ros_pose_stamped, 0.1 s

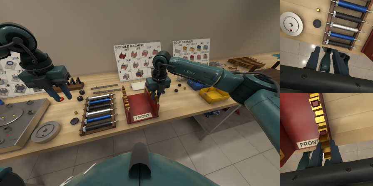R 478 -86 126, 1 1 -100, 26 -96 -1, 19. L 381 308 223, 0 0 -100, 27 -96 0, 32. Base. Head 0 42. Camera 113 0 486, 74 0 -67, 0 -100 0
right_pose: {position: {x: 0.4785, y: -0.0860, z: 0.1256}, orientation: {x: -0.991, y: -0.133, z: -0.003, w: 0.004}}
right_gripper: {position: 0.0186}
left_pose: {position: {x: 0.3815, y: 0.3082, z: 0.2233}, orientation: {x: -0.990, y: -0.138, z: -0.001, w: 0.002}}
left_gripper: {position: 0.0316}
base: {forward: 0.0000, left: 0.0000, turn_left: 0.000}
head: {pan: -0.001, tilt: 0.733}

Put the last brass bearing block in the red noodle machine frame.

right_pose: {position: {x: 0.4785, y: -0.0860, z: 0.1206}, orientation: {x: -0.991, y: -0.133, z: -0.004, w: 0.003}}
right_gripper: {position: 0.0000}
left_pose: {position: {x: 0.3816, y: 0.3080, z: 0.2231}, orientation: {x: -0.990, y: -0.138, z: -0.001, w: 0.002}}
base: {forward: 0.0001, left: 0.0001, turn_left: 0.000}
